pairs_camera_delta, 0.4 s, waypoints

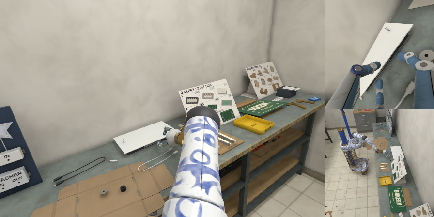R 13 150 1019, -45 2 89, 26 96 11, 60, tips 0 -6 146, 46 27 147, -46 27 147. Base. Camera 594, -10 -93 -36

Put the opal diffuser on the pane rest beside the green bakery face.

position x=-54 y=+31 z=+12 rotation rx=-0.3 ry=-1.1 rz=+1.0 grip=+1 index index_x=+0 index_y=+0 index_z=+0 middle middle_x=+0 middle_y=+0 middle_z=+0 | base forward=+0 left=+0 turn_left=+0.0
